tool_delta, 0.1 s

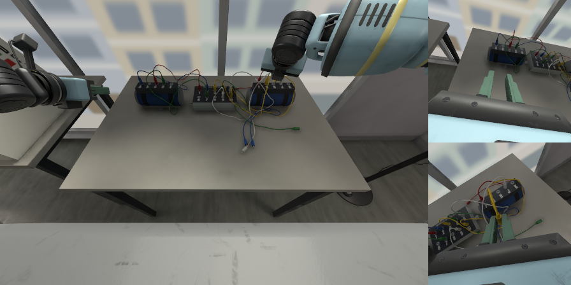R 225 273 493, 26 74 62, 92 -1 -38, 12. L -346 256 380, 8 58 81, 100 0 -9, 25. Base. Head 0 54. Camera 1302, 0 81 59, 100 0 0

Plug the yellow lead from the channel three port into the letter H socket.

R544500547506519495488 L500500500 B500500500
